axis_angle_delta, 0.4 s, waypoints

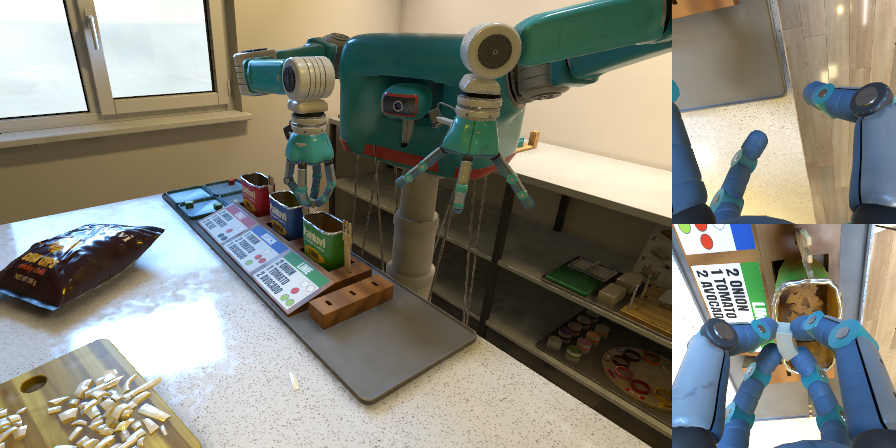R 459 39 155, 0 1 -100, -43 90 0, 17, tips 0 -14 123, 15 0 123, 0 16 123, -11 0 122. L 391 300 209, 2 -4 -100, -92 -39 0, 40, tips 0 26 123, 95 0 110, 0 -26 123, -96 0 109. Base. Camera 976 567 449, -68 -60 -42, -67 74 2

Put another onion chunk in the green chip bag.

right position: -1.1 2.2 -3.3; rotation: 0.01 -0.02 1.00 7.3; gripper: 0.2; thumb: 0.0 0.4 -0.2; index: -0.5 -0.1 -0.2; middle: 0.0 -0.4 -0.2; ring: 0.3 -0.1 -0.1
left position: 0.0 0.0 0.0; rotation: -0.32 0.95 0.01 0.1; gripper: 4.0; thumb: 0.0 0.0 0.0; index: 0.2 0.0 -0.2; middle: 0.0 0.0 0.0; ring: 0.0 0.0 0.1
base: 0.0 0.0 0.0
